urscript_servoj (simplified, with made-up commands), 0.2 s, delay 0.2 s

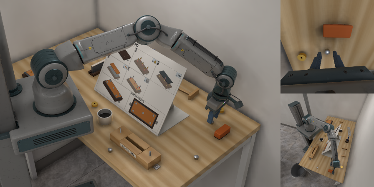R joints -1 74 -43 64 52 68 19, 662 -193 32, -7 13 -99, -90 -43 1, 35. Torso joints 599. Base. Camera -165 -1284 1202, 33 72 -62, 91 -41 0
servoj([-0.0138, 1.2894, -0.7551, 1.1126, 0.9138, 1.1814, 0.3239])
rq_move(174)
set_torso([0.599])
set_base([0.000, 0.000, 0.0000])

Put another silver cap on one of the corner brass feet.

servoj([-0.0161, 1.3221, -0.7624, 1.1080, 0.9458, 1.1594, 0.3104])
set_base([0.000, 0.000, 0.0005])
